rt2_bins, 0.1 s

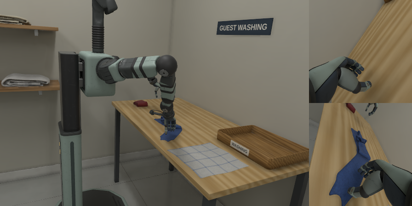R 411 -216 45, -1 0 -100, 75 66 0, 47, tips 13 9 105, 18 69 105, 4 69 105, -11 69 102. L 594 272 127, 1 0 -100, -99 15 -1, 33, tips 13 -17 104, 18 -62 105, 3 -62 105, -11 -62 102. Base. Camera -234 -1327 548, 43 87 -26, 90 -43 6

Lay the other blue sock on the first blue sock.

0 128 127 120 128 128 128 104 128 128 128 128 128 128 128 128 128 128 128 128 128 128 128 128 128 128 150 128 128 128 128 128 128 128 128 128 128 128 128 128 128 128
